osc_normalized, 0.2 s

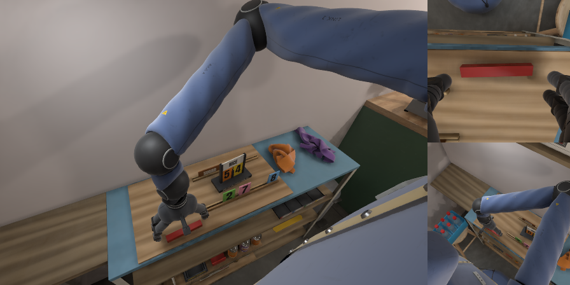R 443 184 71, 11 2 -99, 4 100 2, 140, tips 0 -81 177, 15 81 179, -15 80 178. Camera 133 195 701, 68 -29 -68, -40 -91 -1

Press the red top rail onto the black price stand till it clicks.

[0.011, -0.013, -0.107, 0.001, 0.001, -0.006, -0.74, 0.000, 0.038, 0.008, 0.000, -0.030, 0.008, 0.000, -0.033, 0.008]
